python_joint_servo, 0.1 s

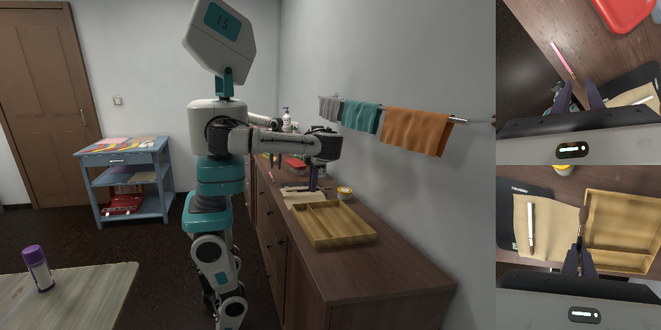R joints 85 13 -94 88 -95 85 -104, 450 -10 109, 0 0 -100, -1 -100 0, 11. L joints 64 75 -75 120 -101 84 110, 367 339 92, 0 0 -100, 91 -42 0, 34. Torso joints 397. Base. Camera 32 -932 588, 12 93 -35, 99 -14 -2
right.servo_j([1.488, 0.232, -1.635, 1.542, -1.652, 1.488, -1.815])
right.gripper.move(0.011)
left.servo_j([1.114, 1.312, -1.307, 2.098, -1.759, 1.470, 1.912])
left.gripper.move(0.034)
torso.move(0.397)
base.move(0.000, 0.000, 0.000)

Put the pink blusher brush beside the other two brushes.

right.servo_j([1.483, 0.157, -1.634, 1.488, -1.655, 1.486, -1.795])
right.gripper.move(0.000)
left.servo_j([1.083, 1.367, -1.308, 2.086, -1.762, 1.426, 1.982])
